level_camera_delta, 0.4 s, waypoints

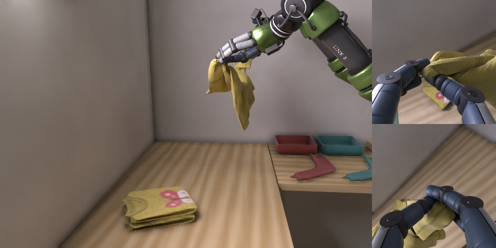R 199 38 1198, -66 71 25, 64 35 69, 0, tips 0 -1 144, 12 -2 145, -12 7 147. L 105 37 889, -84 44 31, 50 40 77, 0, tips 0 -5 142, 12 -13 151, -12 -24 144. Base. Camera 467, -1 23 97, 100 3 0

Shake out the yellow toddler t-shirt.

R499508520501500503501t500526481i500480487m500475487 L488508499500500502501t500493496i500525489m500499500
